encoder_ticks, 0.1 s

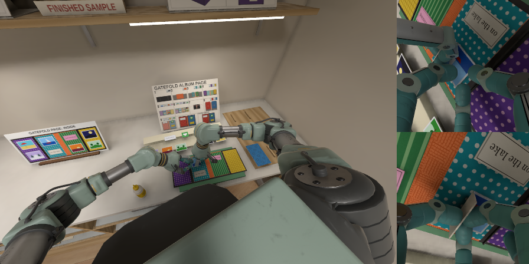R joints 46 47 -72 111 88 -96 14, 411 -215 24, 3 10 -99, 26 96 10, 0, tips 0 -9 131, 5 5 131, -6 5 131. L joints 56 13 -89 86 98 -46 31, 410 -155 49, -13 -72 -68, -80 48 -37, 15, tips 0 15 147, 13 -8 147, -14 -8 147. Torso joints 492. Base. Head -29 49. Camera 95 -39 685, 58 -31 -75, -48 -88 0
2571,2583,1234,3308,3052,954,2209,0,0,-9,131,5,5,131,-6,5,131,2680,2201,1034,3021,3163,1520,2405,15,0,15,147,13,-8,147,-14,-8,147,492,0,0,2048,1723,2602

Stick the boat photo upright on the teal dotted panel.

2568,2581,1234,3306,3046,957,2208,3,0,5,120,-11,-6,116,10,-6,116,2686,2165,1062,2926,3297,1454,2259,15,0,15,147,14,-7,146,-14,-7,147,492,0,0,2048,1723,2602
